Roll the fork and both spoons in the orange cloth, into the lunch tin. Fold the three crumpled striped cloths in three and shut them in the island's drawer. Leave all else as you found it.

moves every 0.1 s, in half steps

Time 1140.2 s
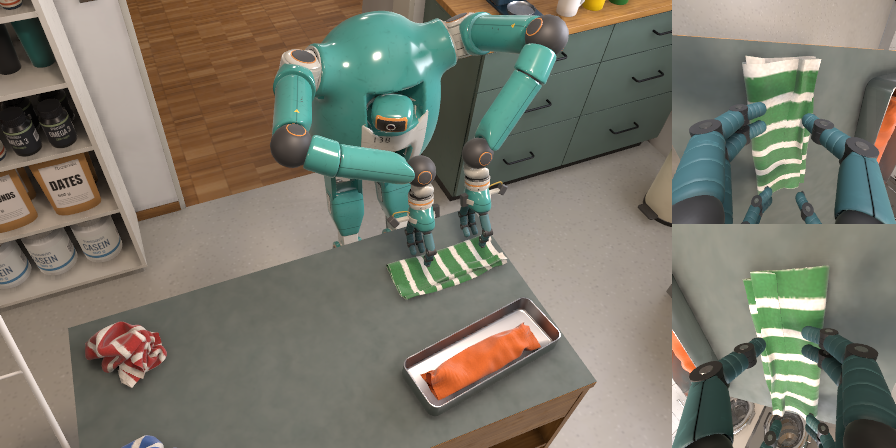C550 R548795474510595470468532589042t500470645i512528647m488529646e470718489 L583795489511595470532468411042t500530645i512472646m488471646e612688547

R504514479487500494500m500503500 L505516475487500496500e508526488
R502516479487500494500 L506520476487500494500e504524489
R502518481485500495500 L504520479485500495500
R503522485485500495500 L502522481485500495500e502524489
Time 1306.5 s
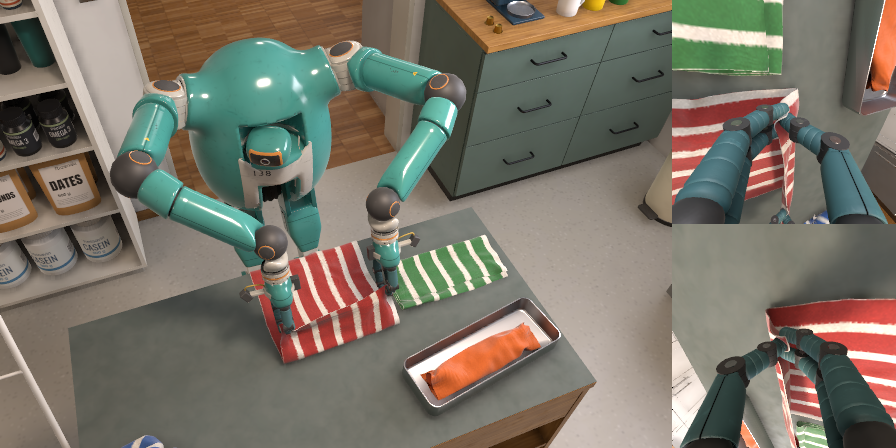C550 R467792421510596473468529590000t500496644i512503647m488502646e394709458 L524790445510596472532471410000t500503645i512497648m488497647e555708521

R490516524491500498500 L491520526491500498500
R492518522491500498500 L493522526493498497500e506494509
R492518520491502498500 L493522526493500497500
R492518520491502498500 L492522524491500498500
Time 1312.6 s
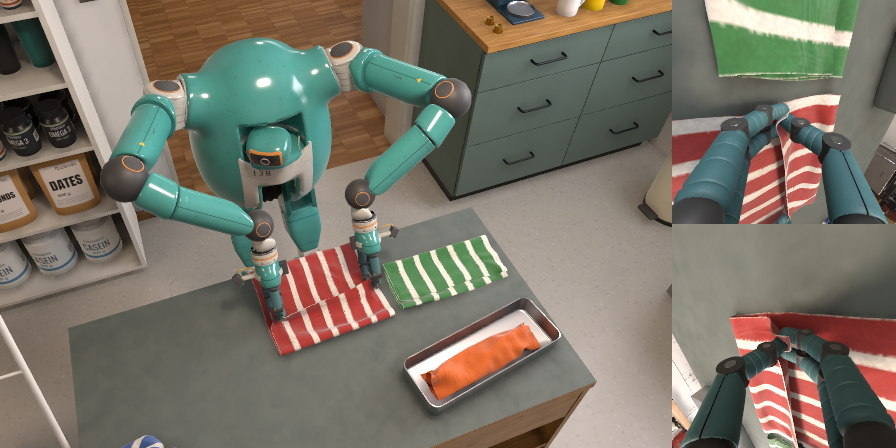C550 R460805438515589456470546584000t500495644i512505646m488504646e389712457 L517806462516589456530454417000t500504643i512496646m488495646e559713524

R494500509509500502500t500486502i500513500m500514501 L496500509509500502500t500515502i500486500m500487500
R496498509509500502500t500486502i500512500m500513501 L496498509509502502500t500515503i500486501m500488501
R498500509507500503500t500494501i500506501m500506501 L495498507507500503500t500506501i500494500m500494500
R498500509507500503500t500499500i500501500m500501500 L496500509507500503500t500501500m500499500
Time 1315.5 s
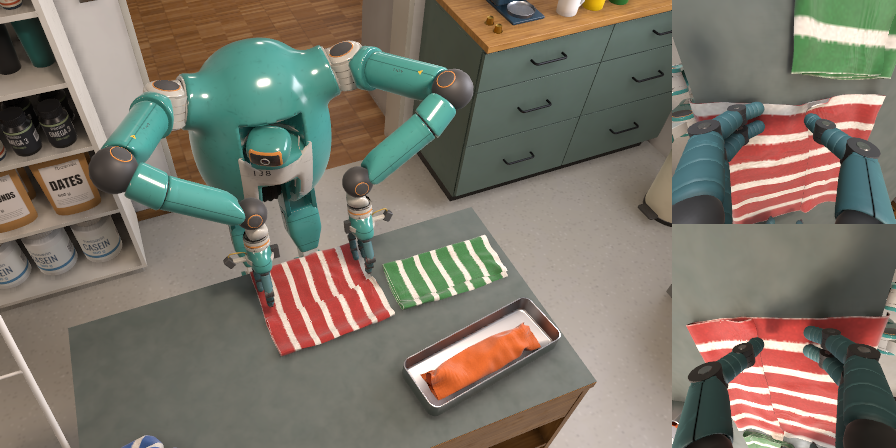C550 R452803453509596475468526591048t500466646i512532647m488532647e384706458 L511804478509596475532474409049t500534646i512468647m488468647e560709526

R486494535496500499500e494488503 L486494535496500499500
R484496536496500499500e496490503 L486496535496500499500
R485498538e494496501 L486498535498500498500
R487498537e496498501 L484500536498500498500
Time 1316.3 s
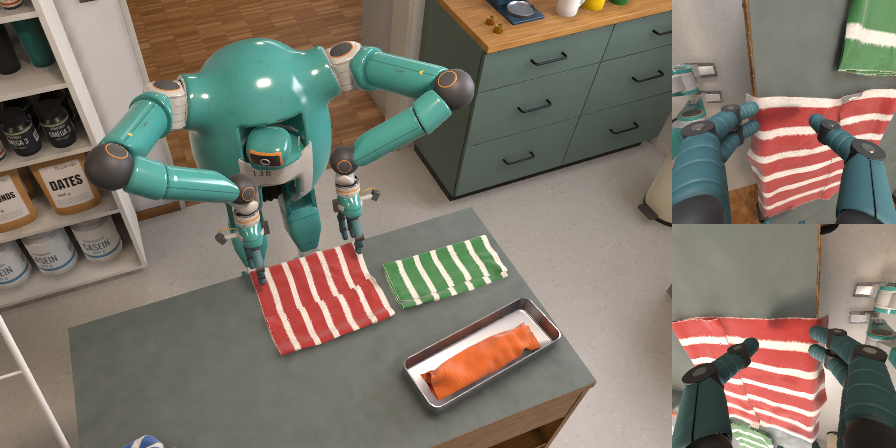C550 R445802469510595471469531590055t500463646i512536646m488536647e383705459 L504803493511595470532468411055t500537646i512464647m488464646e561709526

R488512535496500499500 L486512533496500499500e491510487
R488516531493500497500 L487514529496500499500
R492512520 L493510518498500498500
hold
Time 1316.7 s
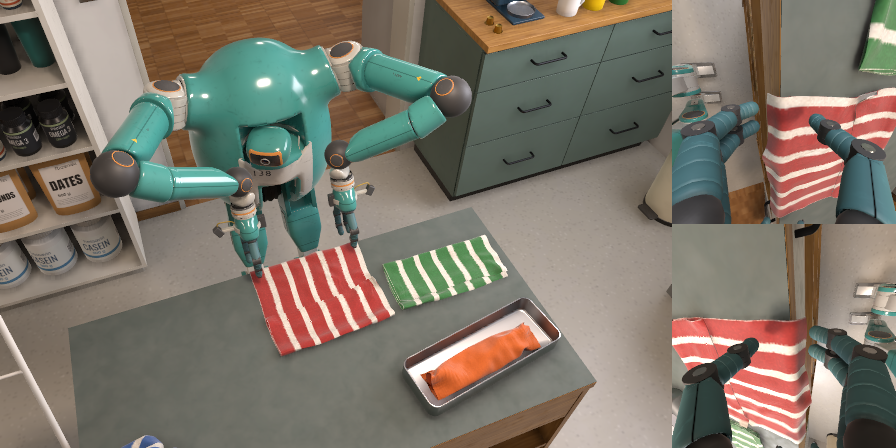C550 R443805475512594468469534589055t500463646i512536646m488536647e385709458 L502805499511594468531466412055t500537646i512464647m488464646e559712524

hold
R500502500
Rt500496500i500504500m500504500 L500502500t500504500i500496500m500496500
R498508500496500499500 L500508500496500499500
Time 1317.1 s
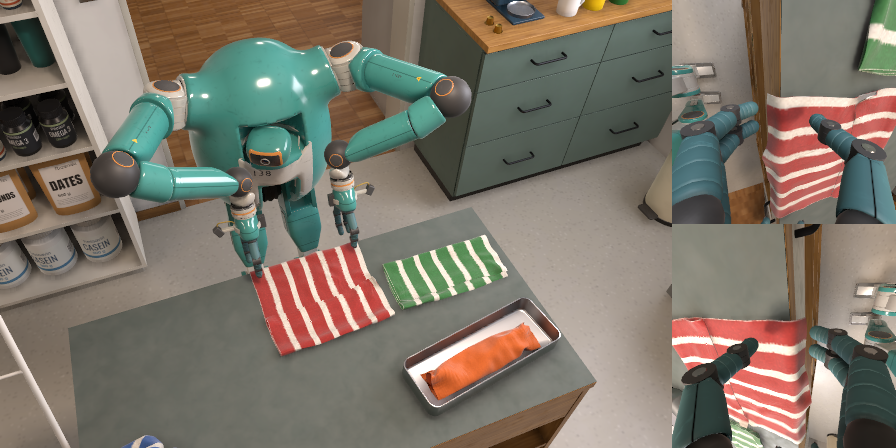C550 R443805475512594467469535588059t500461646i512537646m488537647e385709458 L502806498512594467531465412059t500538646i512463647m488463646e559712524

R498516500489500498500i500504500 L502512500491500496500m500496500
R498518502487500496500m500502500 L502514500489500496500i500498500
R498518502487500496500 L500514500489500496500e491516487
R500518502487500496500 L500516500489500496500e473494475
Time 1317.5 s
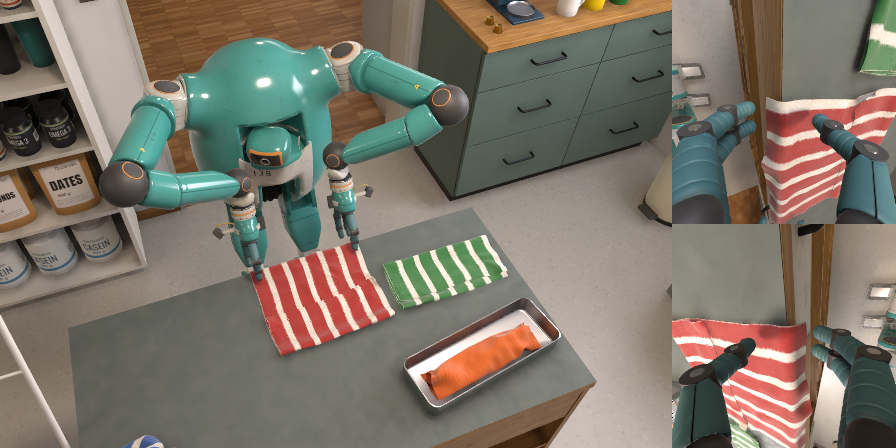C550 R443809475514590459470544585063t500459646i512540646m488540647e388715456 L502809498515590460530457415063t500541646i512460647m488460646e558716522

R500518502487500496500 L502516498489500496500e457476466
R498520500487500496500 L502518498489500496500e463490468
R500520500487498494500 L502516498489500496500e475510478
R502516500489498494500 L502512498491500496500
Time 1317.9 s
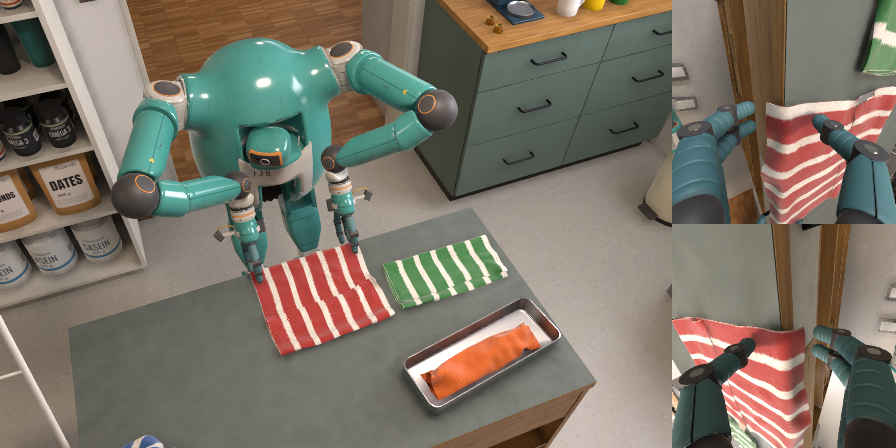C550 R443813475518585450472553580063t500459646i512540646m488540647e392724455 L502812497517586452529449419063t500541646i512460647m488460646e550716515

R502510498491500498500 L501508496491500498500
R504504491494500499500 L504506489
R505502485e500494500 L507504484
R504502481e496488501 L507500482
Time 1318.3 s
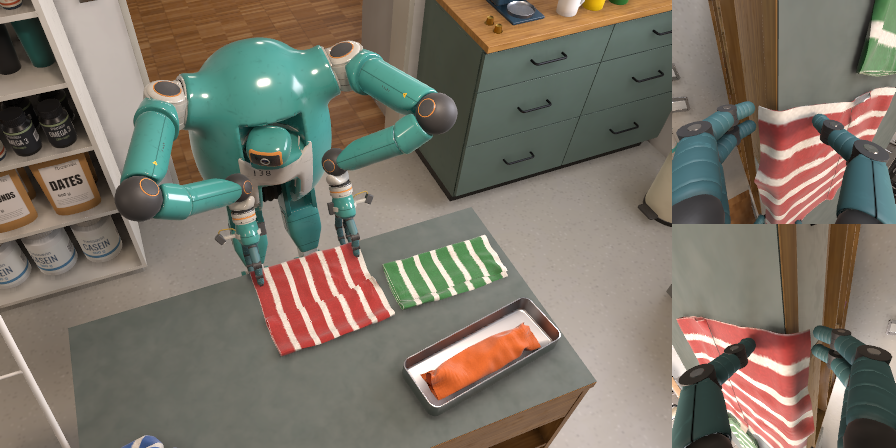C550 R444814472518583447472556578063t500459646i512540646m488540647e393724455 L503813495518585450528447420063t500541646i512460647m488460646e551717515

R505500483 L505500485
R504496489504500501500 L502498489502500500500
R503490493506500501500 L501492494504500501500
R501486496506500501500 L502484498504500501500
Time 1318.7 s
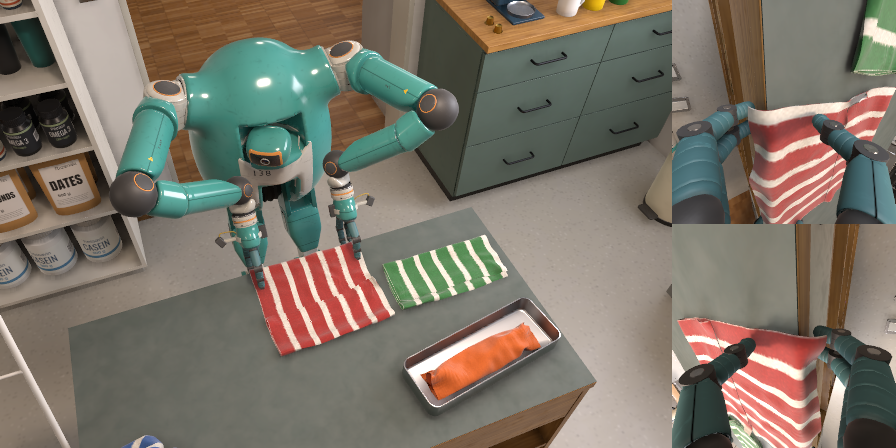C550 R444813470518585450472553580063t500459646i512540646m488540647e391721456 L504812493517586452529449419063t500541646i512460647m488460646e551715516

R502482498507500503500 L500482498505500503500
R502480498507500503500 L500482498507500503500e500470508
R502480498507500503500 L502482498506500501500e500468508
R500482498509500502500 L502482498506500501500e502472510
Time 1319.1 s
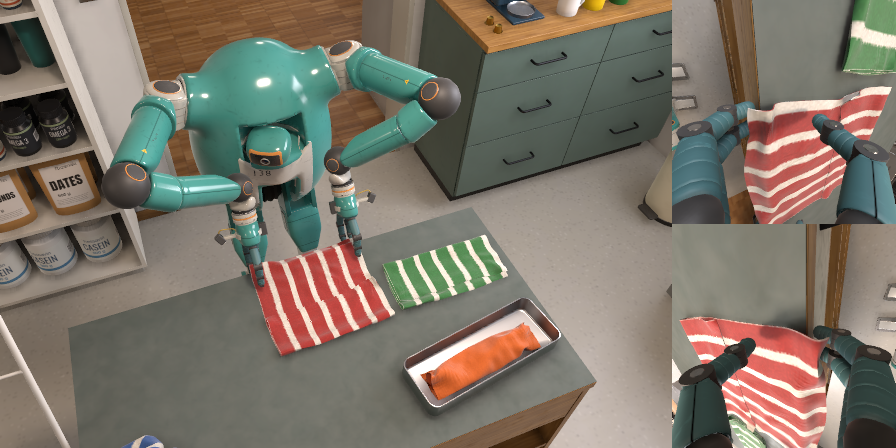C550 R444808470516587454470548582063t500459646i512540646m488540647e389716456 L504808493516588455529453417063t500541646i512460647m488460646e552709518

R502482498509500502500 L502484498507500503500e504474511
R502482498511500504500 L500486500509500502500
R501482496509500504500 L500484500507500503500
L500490498
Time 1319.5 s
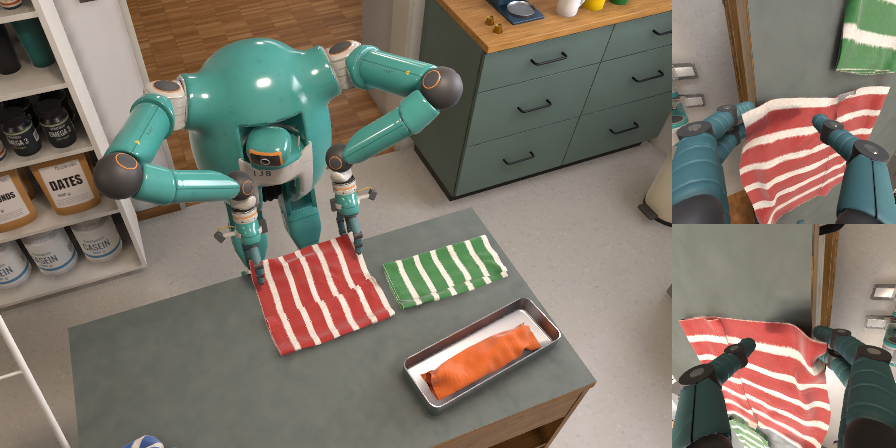C550 R445805469514591460469542585063t500459646i512540646m488540647e386710457 L504805492514590460530457415063t500541646i512460647m488460646e552703520

R500498500502500500500 L500498500502500502500
hold
hold
hold
R500500502t500504500i500496500m500496500 L498500502t500496500i500504500m500504500
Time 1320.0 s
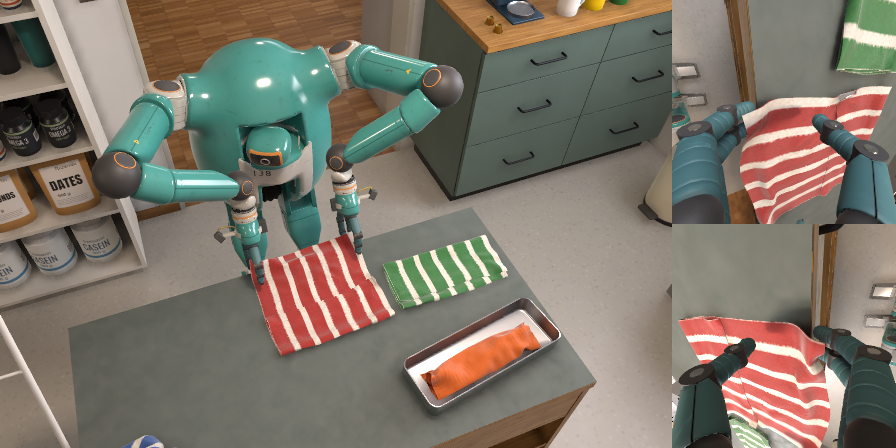C550 R444805469514591461469542586063t500459646i512540646m488540647e385710458 L504805492514591460530458414063t500541646i512460647m488460646e553703521

R499500504502500500500t500505500i500495500m500495500e505494503 L499502504t500495500i500505500m500505500
R499500506t500505500i500495500m500495500 L499502504502500500500t500495500i500505500
R499500504502500502500t500505500i500495500m500495500 L499500504t500495500i500505500m500505500
R499502504t500505500i500495500m500495500 L497500505502500502500t500495500i500505500m500505500
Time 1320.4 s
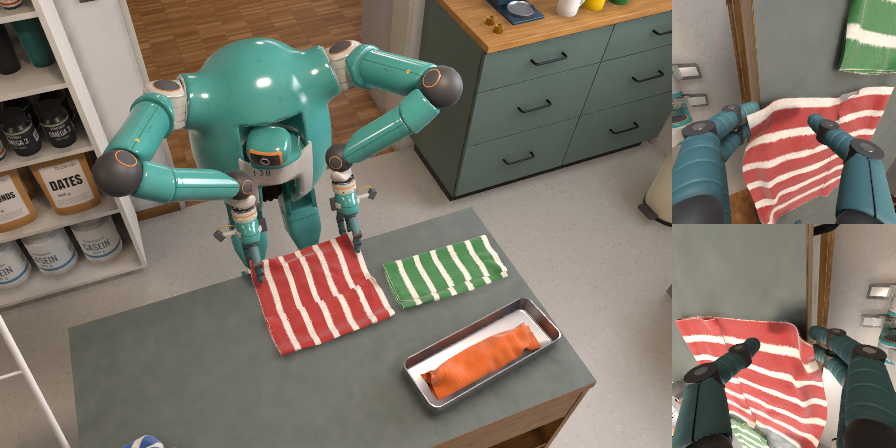C550 R444805470513592462469540586052t500465646i512534647m488534647e386709458 L504805493514591461530459414052t500535646i512466647m488466646e552703521

R499500504t500505500i500495500m500495500 L497502507t500495500i500505500m500505500
R499500506502500500500t500505500i500495500m500495500 L499502506502500502500t500495500i500505500m500505500
R499500504t500506500i500495500m500495500 L499502506t500495500i500505500m500505500
R499500504502500502500t500506500i500495500m500495500 L499500504502500500500t500494500i500505500m500505500
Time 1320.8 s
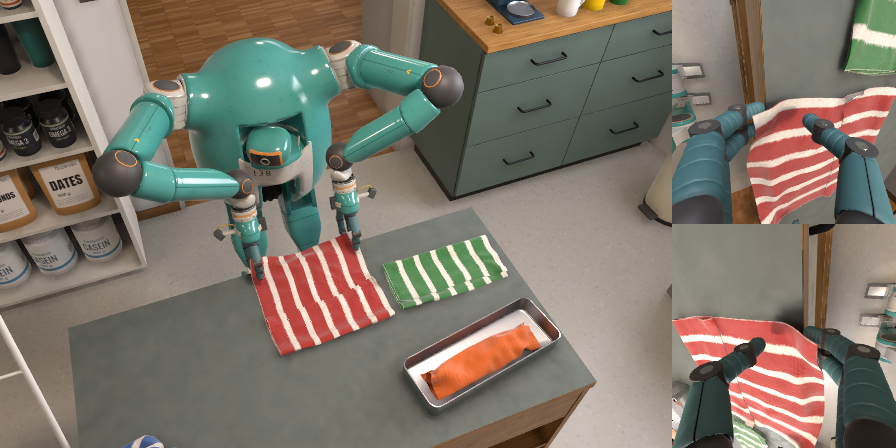C550 R444805472513592463469539587040t500472646i512528647m488528647e386709458 L503805495513592463531460413040t500529646i512472647m488471646e553703521

R499502504t500506500i500495500m500495500 L497500505t500494500i500505500m500505500
R499502504t500506500i500495500m500495500 L497500505502500500500t500494500i500505500m500505500
R497500505502500500500t500506500i500495500m500495500 L499502504502500502500t500494500i500505500m500505500
R497500507t500506500i500495500m500495500 L499502504t500494500i500505500m500505500
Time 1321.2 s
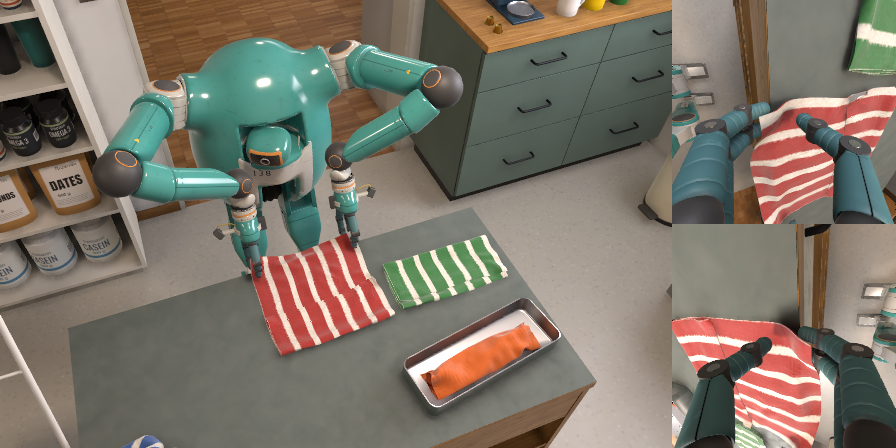C550 R443805473513592464469538587027t500479646i512523647m488523647e386709458 L503805496513592464531462413027t500521646i512477647m488477646e553703521

R499500506502502502500t500506500i500495500m500495500 L499502504t500494500i500505500m500505500
Rt500506500i500495500m500495500 L497502505502500500500t500495500i500505500m500505500
R501500504502500500500t500506500i500495500m500495500 L497500505t500495500i500505500m500505500
R499500504t500506500i500495500m500495500 L499500504502500502500t500495500i500505500m500505500
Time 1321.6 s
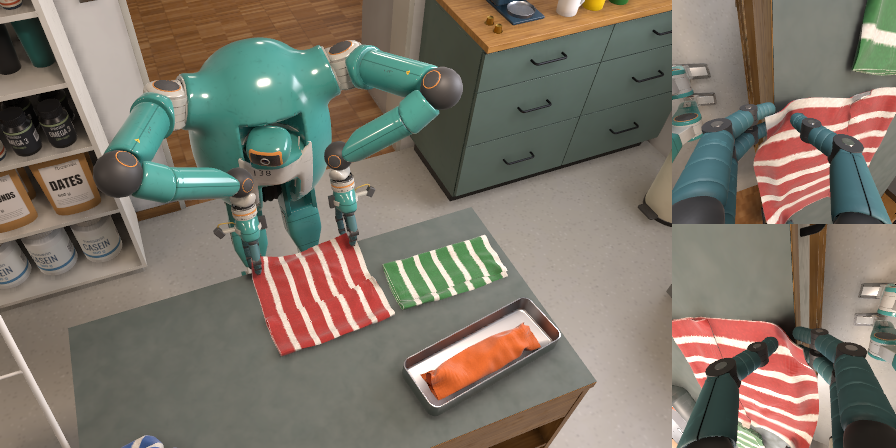C550 R443805474512593465469537588014t500486646i512517647m488517647e386709458 L502806497513593465531463412015t500515646i512483647m488483646e552704520

R497500505502500500500t500506500i500495500m500495500 L499502506t500495500i500505500m500505500
R497502507502500502500t500506500i500495500m500495500 L499502506t500495500i500505500m500505500
Rt500506500i500495500m500495500 L497502507502500500500t500495500i500505500m500505500
R499500504t500506500i500495500m500494500 Lt500495500i500505500m500505500e493494497
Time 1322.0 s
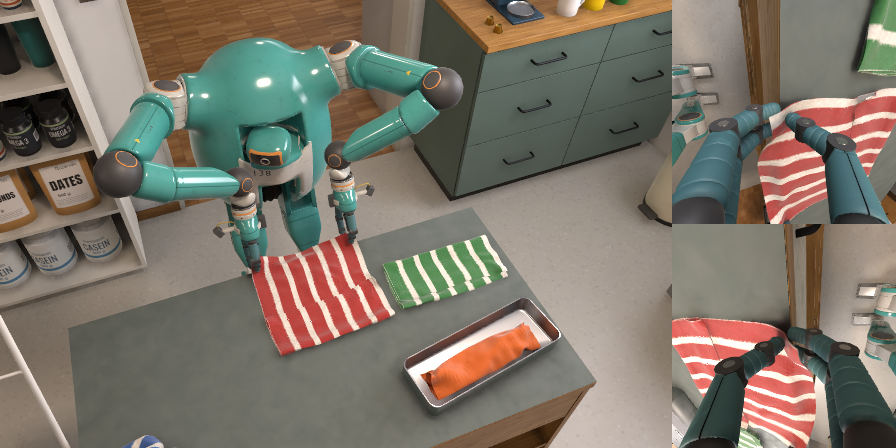C550 R443805475512593466469536588001t500493646i512511647m488512647e386709458 L502806498512593466531464412003t500509646i512489647m488488647e553704520

R499500504502500500500t500506500i500495500m500494500 L499500504502500502500t500495500i500505500m500505500
R499500506t500505500i500495500m500494500 L499500504502500502500t500495500i500506500m500505500
R499502504502500502500i500494500m500494500 L499502506t500494500i500506500m500505500
R498500502i500493499m500493499 Li500506500m500506500
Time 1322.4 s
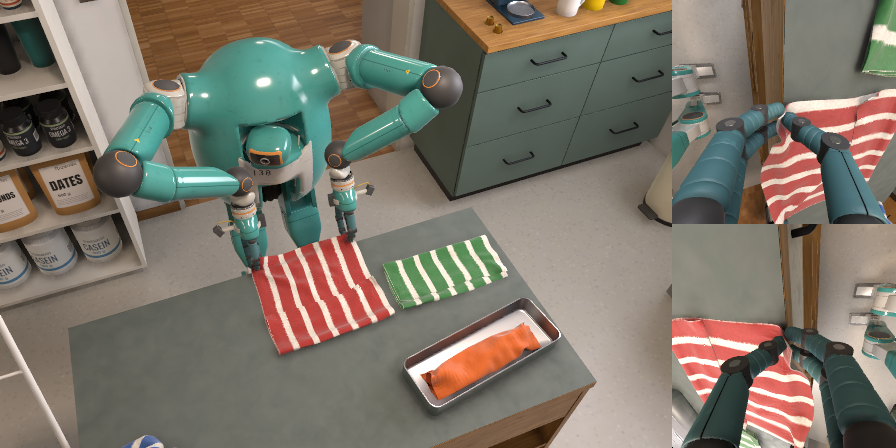C550 R443806476511594468469534589000t500495647i512509648m488507648e386709458 L502806499512594467531465412000t500506647i512492648m488492647e552703521

Ri500492499m500492499 L498500500t500497499i500508499m500506499
Rt500505498i500496498m500496498 Lm500508499
Rt500514493i500489495m500489495 Lt500486494i500511495m500510496
Rt500524486i500482490m500481490 Lt500476487i500517490m500516491
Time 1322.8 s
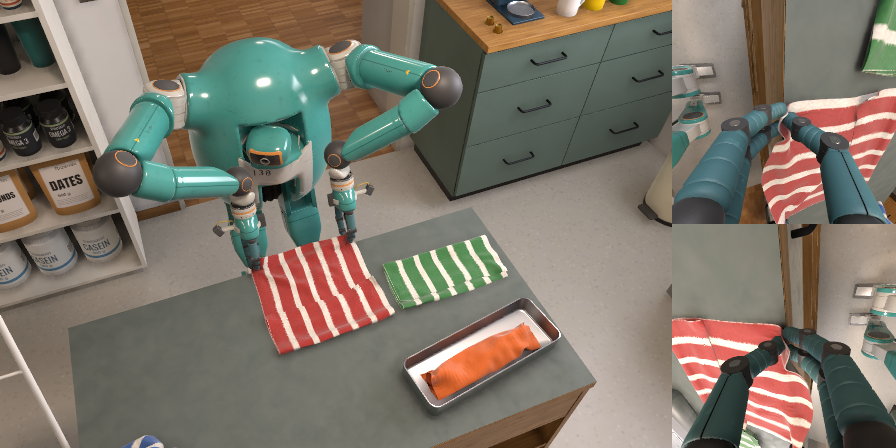C550 R443805476511594468469534589000t500495647i512507648m488506648e386709458 L502806499512594467531465412000t500506647i512495648m488495648e552703520

Rt500529480i500476487m500476486 Lt500469480i500523486m500522487
Rt500528481m500476487 Lt500471481
Ri500479489
Rm500478488 Li500522488
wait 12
R500484498506500501500 L502482500507500503500
R499466496511500504500 L504464497513500504500
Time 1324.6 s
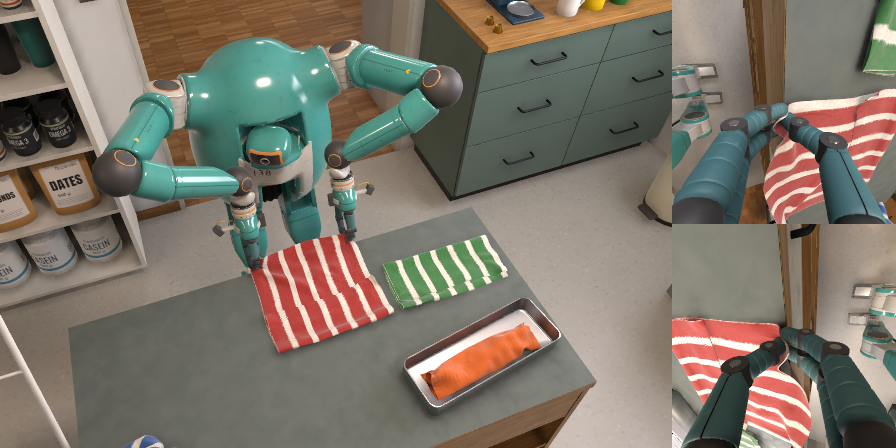C550 R442803475511595470469531590000t500497646i512505647m488504647e384705459 L502804499511595470532468411000t500503646i512496647m488495647e553699523

R501458496513500506500e482452514 L503456495513500504500
R503462495513500506500e484458513 L503460495513500506500e501452526
R504466491513500504500e482468514 L503464493513500506500
R504466489511500502500 L504464489511500504500
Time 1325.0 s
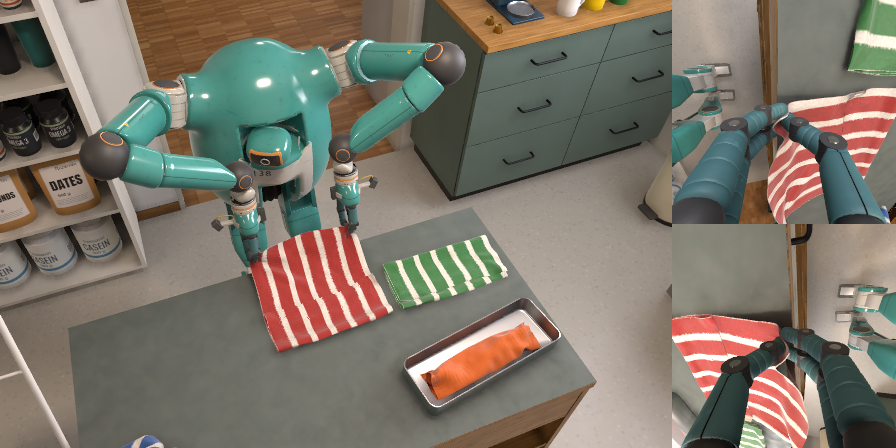C550 R443796475508597479468523592000t500497646i512505647m488504647e381699461 L503796498508597479532477408000t500503646i512496647m488495647e553691528

R505468483509500502500 L505468485509500502500
R508470478509500502500 L508470478507500503500
R511472471507500503500 L511472471507500503500
R512474467507500503500 L512474467506500501500
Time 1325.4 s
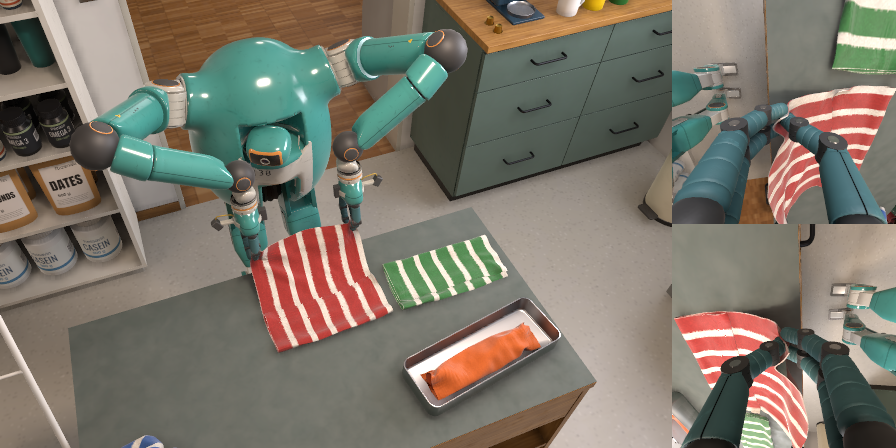C550 R444789470506599484467517593000t500497646i512505647m488504647e378695463 L504789494505599484533483407000t500503646i512496647m488495647e554687532

R512478465507500503500 L512478465506500501500
R512480465504500501500 L512480465507500503500
R512484465504500501500 L512482467507500503500
R514484465507500503500 L514484465506500501500
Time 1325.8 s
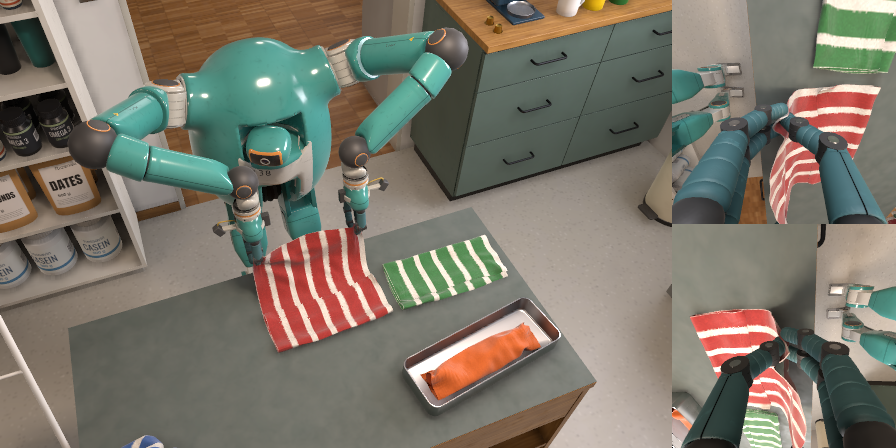C550 R447784462504599489467511594000t500497646i512504647m488504647e378695463 L507784486504599490533489406000t500503646i512496647m488495647e554688532

R513486463507500503500e512498498 L513488463506500501500
R513490461507500503500 L513490463507500503500
R513494463507500503500 L513492463507500503500e494506489
R515494462507500503500 L515494460507500503500
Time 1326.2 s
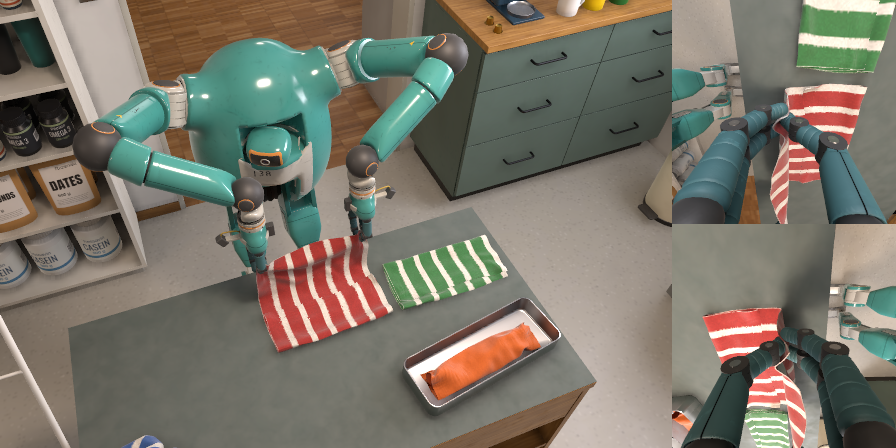C550 R450782455502600494467506594000t500497646i512504647m488504647e380696463 L510782479502600495533494406000t500503646i512496647m488495647e554689530

R515498462509500502500 L515500462507500503500
R513508461511500502500 L513508463509500502500
R513508461509500502500 L513506461509500502500
R513508461509500504500 L513506461509500502500
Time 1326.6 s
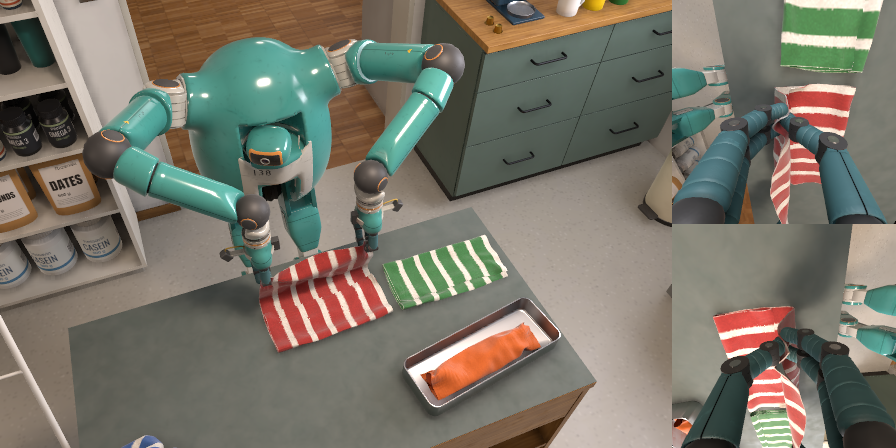C550 R453783446500600501467499594000t500497646i512504647m488504647e384700461 L513783471500600501533501406000t500503646i512496647m488495647e552693526

R513508463509500504500 L515508462511500504500
R514510465511500502500 L514510465511500504500
R514516465511500502500 L514514465509500502500
R512520465509500504500 L512518465509500502500
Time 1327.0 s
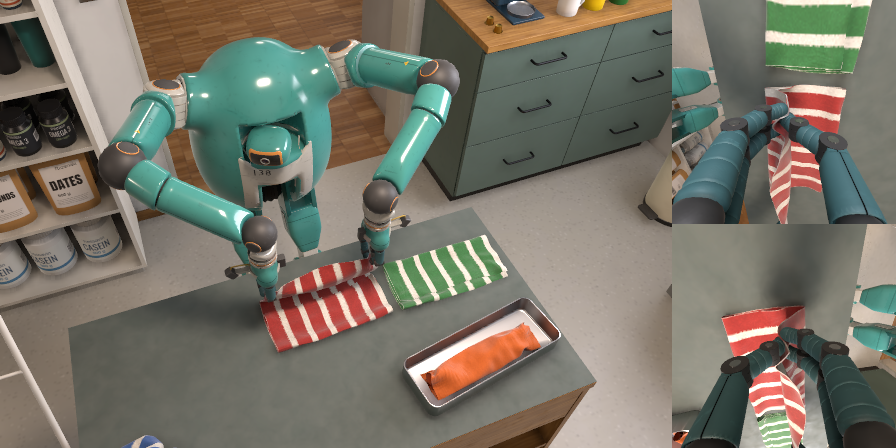C550 R456785439497600509467490594000t500497646i512504647m488504647e391705459 L516785463497600509533509406000t500503646i512496647m488495647e549700520

R512520467509500504500 L512522467509500504500
R512524467509500502500 L512524467509500504500
R512528469509500502500 L511526471509500502500
R509530474509500504500 L509528474509500502500
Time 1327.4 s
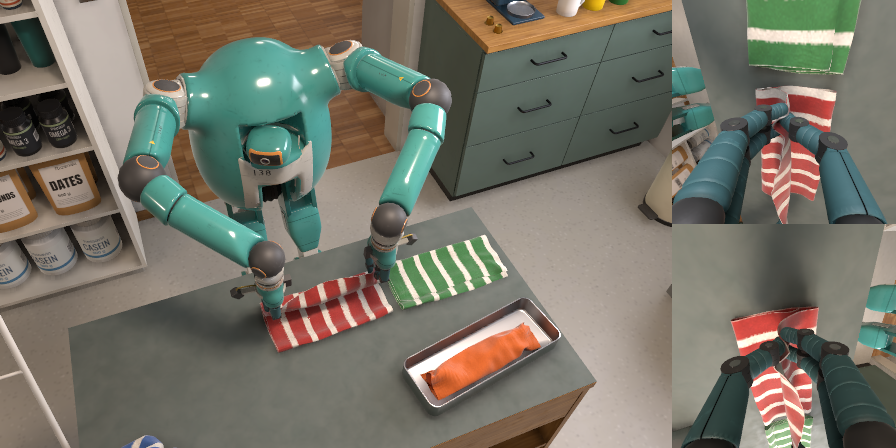C550 R459790432495599516467483593000t500497646i512504646m488504647e399713457 L518790456494598516533517407000t500503646i512496647m488496647e545708513

R508530478509500502500 L510532476509500502500
R508532478507500503500 L508534480506500501500
R506536480507500503500 L507534482506500501500
R507536482507500503500 L507536482507500503500
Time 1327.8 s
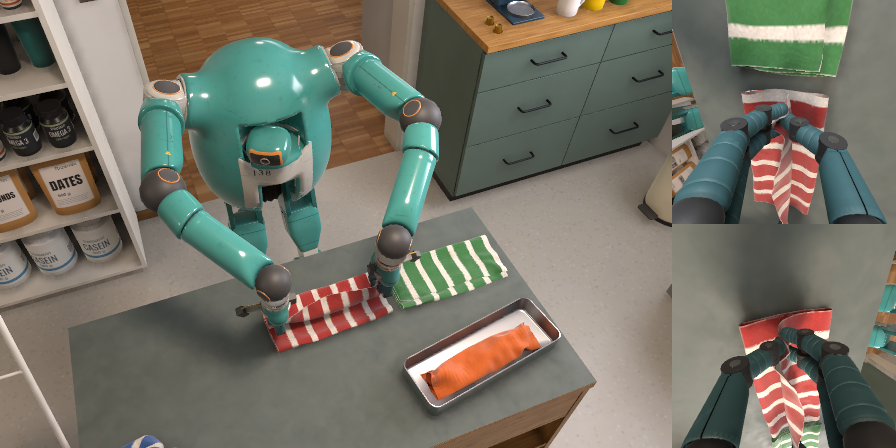C550 R460797427492597523468476592000t500497646i512504646m488504647e407722458 L520797452492597522533524408000t500503646i512496647m488496647e540717508

R507538482507500503500 L507538482507500503500
R507534484 L508534486504500501500
R504520491 L503520493
R502506498500500500500 L500506498
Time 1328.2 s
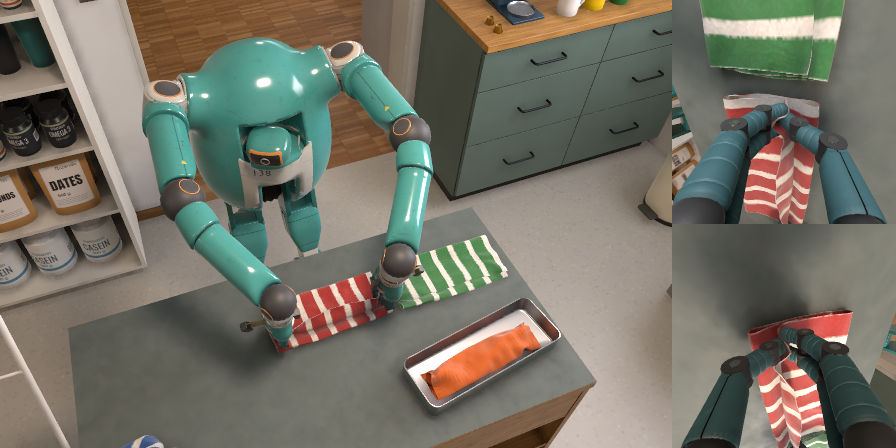C550 R461804424491596526468473591000t500497646i512504646m488504647e414730459 L521804449491596526532528409000t500503646i512496647m488496647e536725505

R500500500
hold
hold
hold
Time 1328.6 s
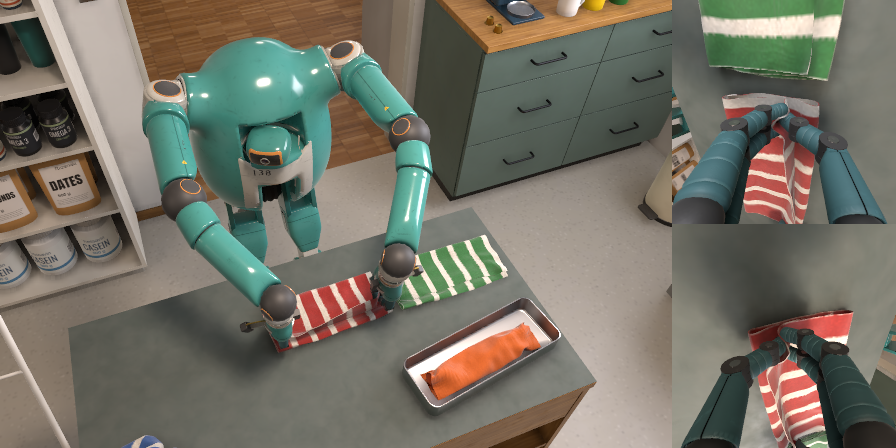C550 R462804424491596526468472591000t500497646i512504646m488504647e415730459 L521804449491596526532527409000t500503646i512496647m488496647e535725505

hold
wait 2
L500500500502500500500
hold
L500500500
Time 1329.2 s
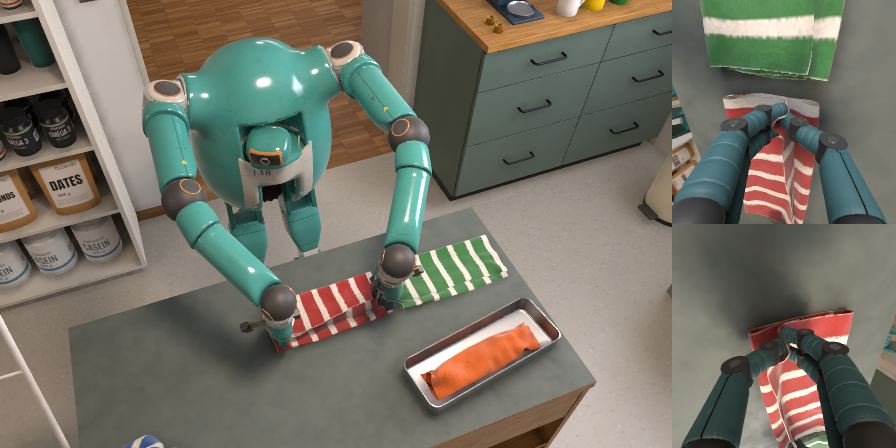C550 R461804424491596526468473591000t500497646i512504646m488504647e415730459 L521804449491596526532528410000t500503646i512496647m488496647e535725505

hold
hold
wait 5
R501500496t500523485i500483491m500482490 L501500496498500500500t500477485i500518490m500517490
R502502491498500500500t500507493i500495496m500495495 L502500491t500492493i500505495m500505495
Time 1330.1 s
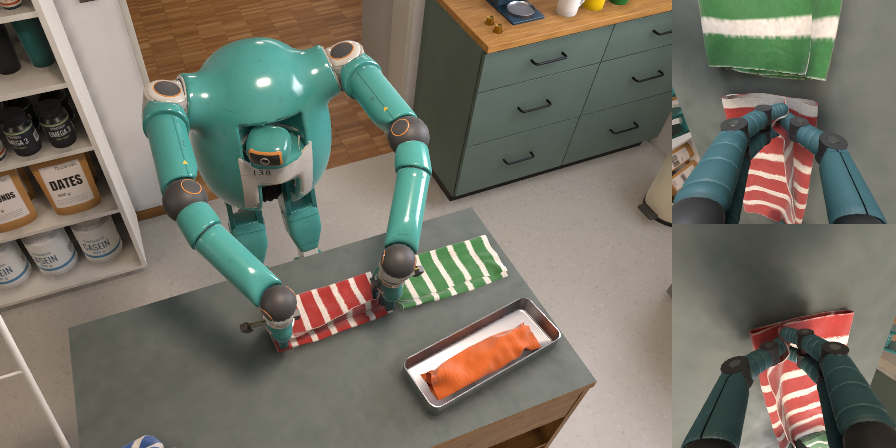C550 R462804423491596526468473591000t500497646i512504646m488504647e415730459 L521804448491596525533527409000t500503646i512496647m488495647e535725505

R504502491t500491499i500508500m500508499 L504502491498502498500t500509499i500492499m500492499
R502500491498500498500t500487500i500512501m500512500 L502502491498502498500t500514500i500488500m500489500
R502500491498500498500t500486501i500513501m500513501 L502500489t500515501i500487501m500488501
R502500491t500491501i500508501m500508501 L502500491498500498500t500509501
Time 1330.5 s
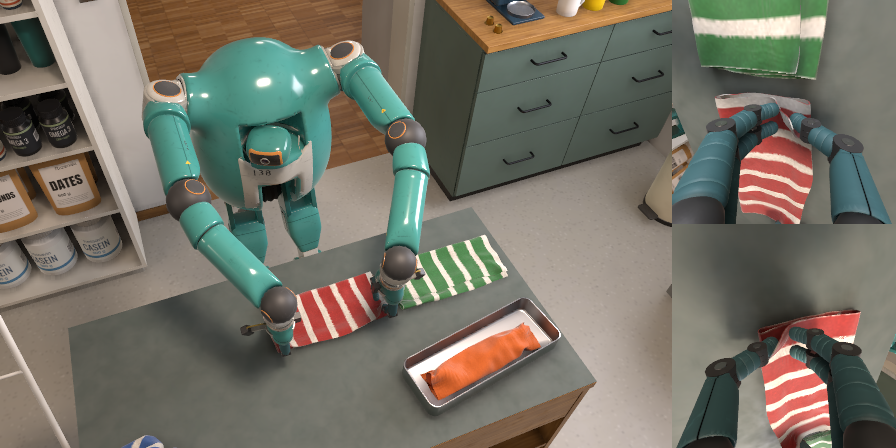C550 R462804421492597524468475591014t500484645i512515646m488515646e417731460 L522804446492597524532526409015t500517645i512485646m488485646e533726504

R504502491496500499500t500497500i500503500m500503500 L504500491496500499500t500503500i500497500m500497500
R504500491 L504500491496500499500
R502500491494500499500t500501500m500499500 L502500491496500499500t500499500i500501500m500501500
R502500491493500497500 L502500491493500497500
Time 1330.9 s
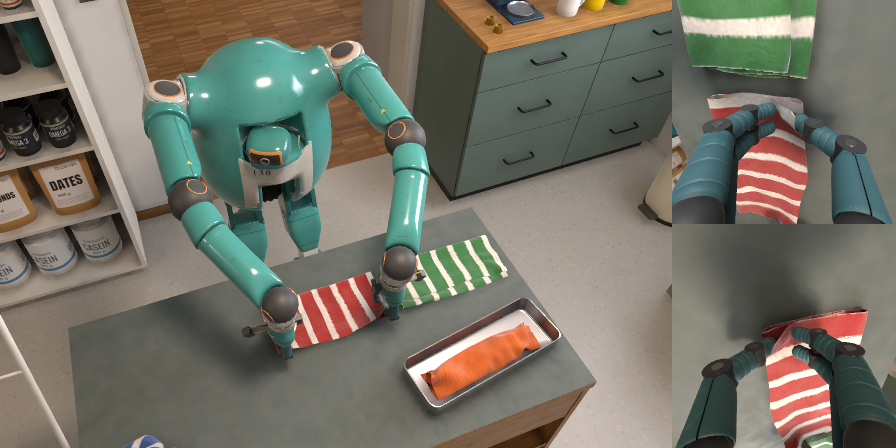C550 R463804419493598520468478592017t500483645i512517647m488516646e418731460 L523804445493597521532522408017t500518645i512484646m488483646e533726504

R502498489493500497500 L504498491493500497500
R504498491493500497500 L504498491493500497500
R505500493494500499500 L502500491494500499500
R502500491494500499500 L502500491494500499500
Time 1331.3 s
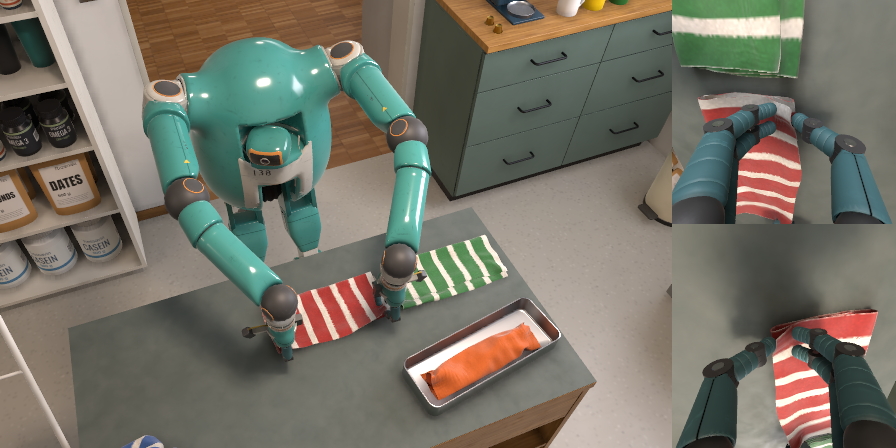C550 R464804417494599516467483593016t500483646i512517647m488516646e416730460 L523804442494599516533517407016t500517645i512484646m488484646e534725504

R502500489493500497500 L502500491493500497500
R502498489493500497500 L502498491493500497500
R502498491493500497500 L502498491493500497500
R502498491494500499500 L504498491494500499500
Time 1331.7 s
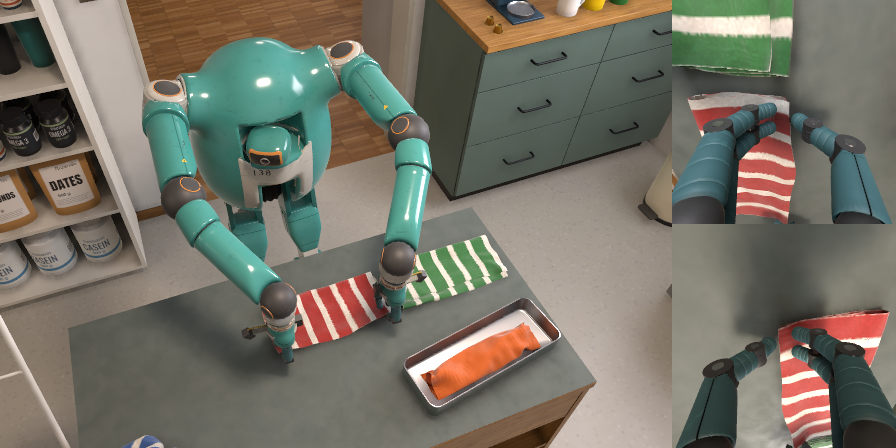C550 R464804415496599511467488594016t500483646i512517647m488516646e415729459 L524804440496599511533512406016t500517645i512484646m488484646e535724505

R502498491494500499500 L504498491494500499500
R505498493495500497500 L502498491493500497500
R502498491495500497500 L502498491493500497500
R502498491493500497500 L502498491496500499500
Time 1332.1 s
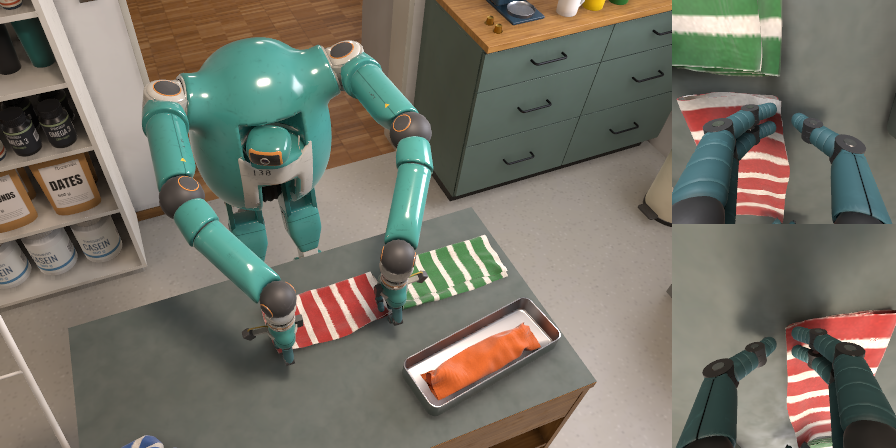C550 R465803413498600507467493594016t500483646i512517647m488516646e414728459 L525803438498600507533507406016t500517645i512484646m488484646e536723505

R502498491494500499500 L504498491496500499500
R502498491496500499500 L502498491493500497500
R503500495496500499500
hold
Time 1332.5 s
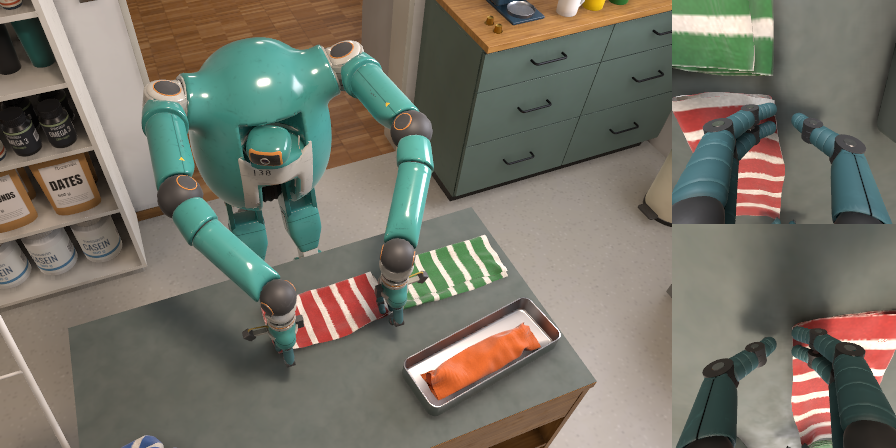C550 R466803412498600503467496594016t500483646i512517647m488516646e413727459 L525803437499600504533504406016t500517645i512484646m488484646e536722505

R500500500
hold
R500494500t500496500i500504500m500504500 L500496500500500502500t500505500i500495500m500495500
R495470495491500498500t500487500i500512500m500513500 L502470502494500511500
R489444488483500497500t500487500i500513500m500514500 L503442504488498523500
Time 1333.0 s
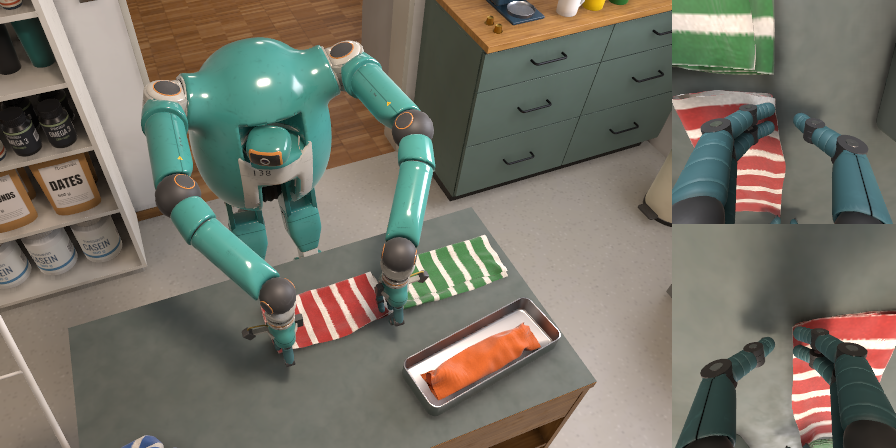C550 R465801411499600501467499594024t500479646i512520647m488520646e411724458 L525801437496600502533503406022t500520645i512481646m488481646e539720507

R482438483479500498500t500490500 L503432506485498529500e559460540
R482452483482500499500m500505500 L500442508485500529500
R480466479484500499500e474460501 L500454510487500529500
R479468476484500499500 L498456511490500531500
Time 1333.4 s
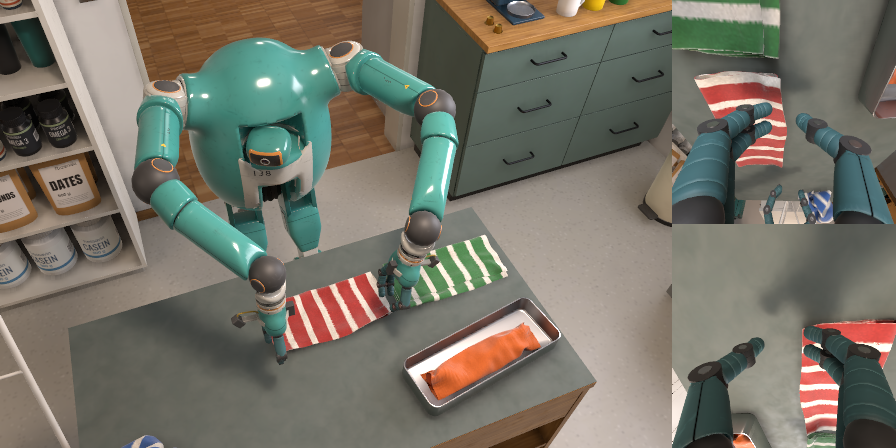C550 R462790407500599486467513593044t500469646i512530647m488530646e403713458 L525787438475596491533500406026t500522645i512479646m488479646e551714516

R475474476486502501500 L497462517490500531500
R471480475488502500500 L496468521490500531500
R470478473486502501500 L494466524490500531500
R470480471486502501500 L491470526490500531500
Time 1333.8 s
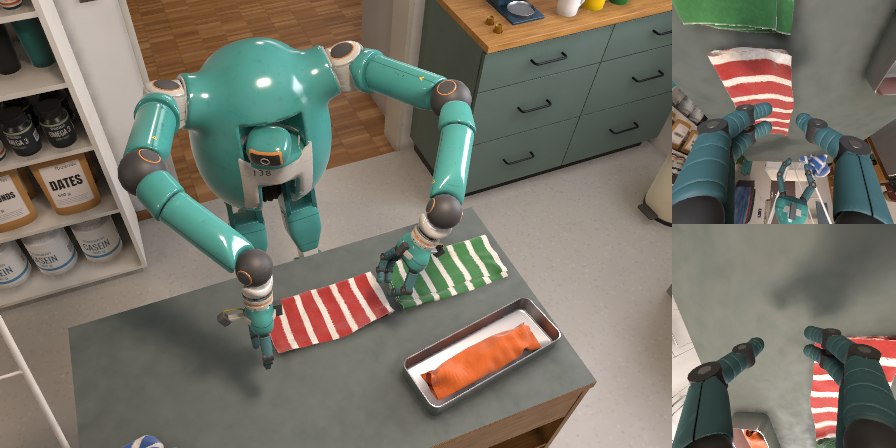C550 R456784401500597476468523592044t500469646i512530647m488530646e398708458 L524779442454587483533500406026t500522645i512479646m488479646e561714525

R468484472486502501500 L491472528490500531500
R466486470486500501500 L492474530490500532500
R465488468486500501500 L490474532492500532500
R466492470486502501500 L490474531492500530500
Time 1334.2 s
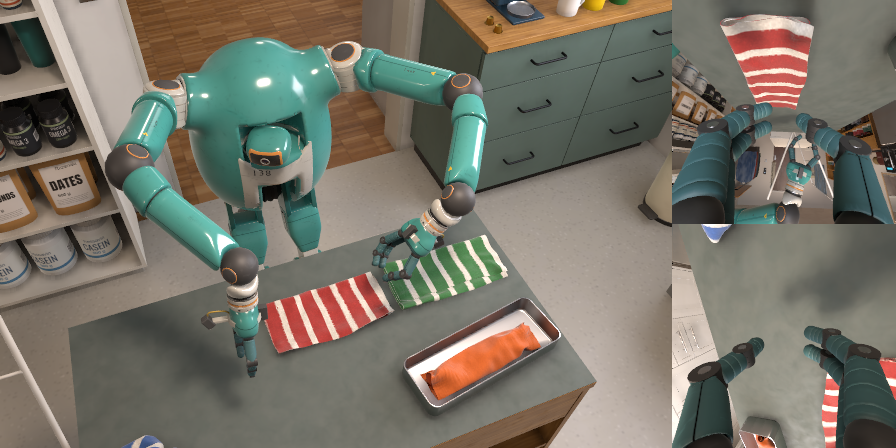C550 R447781393499593464469534589044t500469646i512530647m488530646e391705459 L521772450433571476534500406026t500522645i512479646m488479646e570719538

R466494470486502501500 L489474529490500531500
R465496468486502501500 L491474528490500531500
R463500468486502501500 L491474526490500531500
R463502468488502500500 L490474524490500531500
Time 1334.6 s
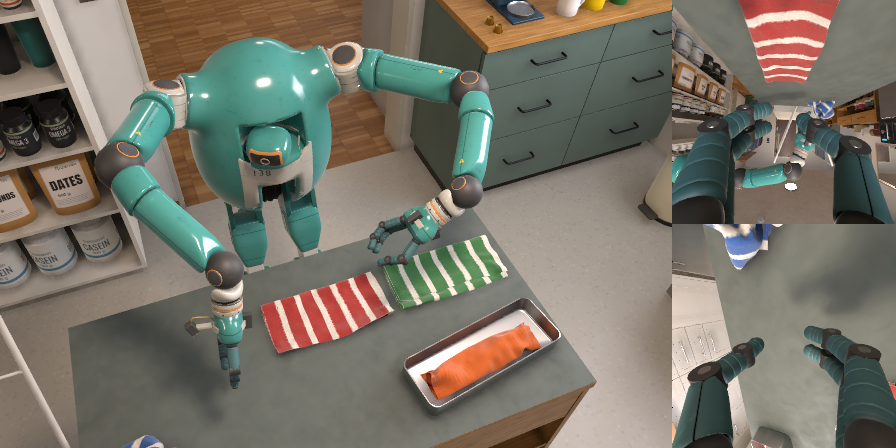C550 R441780387499590456470542586044t500469646i512530647m488530646e387705459 L519766455421554472534500406026t500522645i512479646m488479646e574723545

R463502466488502500500 L490476524490500532500
R463500464488504502500 L490476524490500531500
R461500465488504502500 L491476526490502531500
R461500465488502500500 L491476526490500531500
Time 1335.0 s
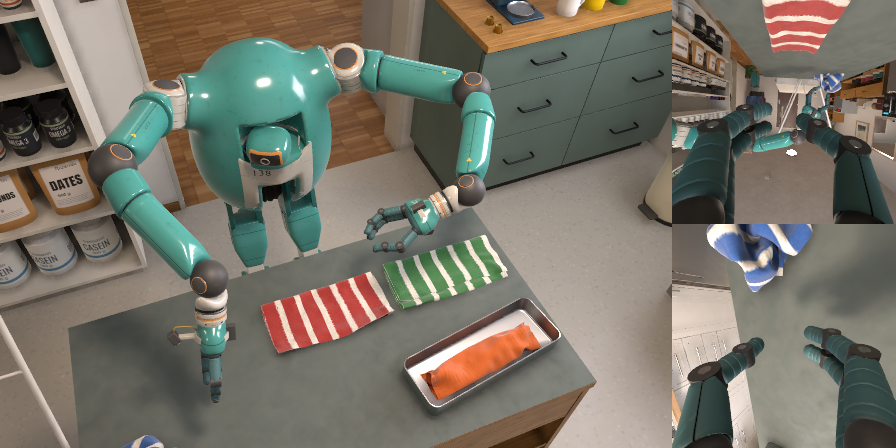C550 R432780379497585448471549582044t500469646i512530647m488530646e384706459 L516760460411532469533500406026t500522645i512479646m488479646e578729552

R460502463488502500500 L488478525490500531500e509526527
R458502461488504500500 L488476525490500531500e507526523
R458502461488504500500 L490478524490500531500e505532524
R461500465488502500500 L490480522489500529500e504532522
